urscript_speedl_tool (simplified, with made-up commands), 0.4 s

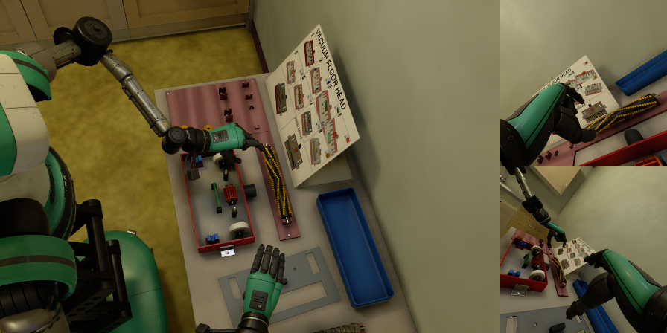R 87 1221 374, 15 77 62, 16 -64 75, 96, tips 15 -12 123, 21 106 124, 4 106 125, -13 107 122, -28 104 102. L 65 1272 718, 55 83 9, -80 55 -21, 39, tips 15 -10 125, 15 -83 125, 6 -43 74, -10 -40 66, -22 -39 59. Base. Camera 2171, 5 88 47, 100 -5 0

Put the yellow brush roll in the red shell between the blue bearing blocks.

right: speedl(in_tool([0.000, 0.000, 0.000, 0.00, 0.00, 0.00]), a=5)
right: rq_move(0)
right: set_thumb([0.000, 0.000, 0.000])
right: set_index([0.000, 0.000, 0.000])
right: set_middle([0.000, 0.000, 0.000])
right: set_ring([0.000, 0.000, 0.000])
right: set_little([0.000, 0.000, 0.000])
left: speedl(in_tool([0.094, -0.058, 0.121, -0.38, -0.02, 0.01]), a=5)
left: rq_move(151)
left: set_thumb([0.000, 0.000, 0.000])
left: set_index([0.000, 0.000, 0.000])
left: set_middle([0.000, 0.000, 0.000])
left: set_ring([0.000, 0.000, 0.000])
left: set_little([0.000, 0.000, 0.000])
set_base([0.000, 0.000, 0.000])
